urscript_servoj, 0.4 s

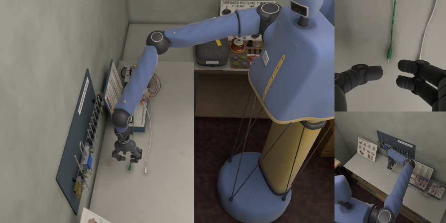R joints 85 8 -109 64 -69 4 -18, 893 36 900, -1 2 -100, -97 25 1, 22, tips 0 -24 159, 15 21 160, -15 21 160. Torso joints 861. Base. Camera 897 1048 2503, -14 -62 -77, -97 24 -2
servoj([1.4817, 0.1438, -1.8992, 1.1211, -1.2072, 0.0769, -0.3158])
rq_move(217)
set_thumb([0.000, -0.024, 0.159])
set_index([0.015, 0.021, 0.160])
set_middle([-0.015, 0.021, 0.160])
set_torso([0.861])
set_base([0.000, 0.000, 0.0000])

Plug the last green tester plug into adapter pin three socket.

servoj([1.4631, 0.1184, -1.9190, 1.0943, -1.1932, 0.0540, -0.3332])
rq_move(218)
set_thumb([0.000, -0.023, 0.159])
set_middle([-0.015, 0.022, 0.160])
set_base([0.000, 0.000, 0.0008])
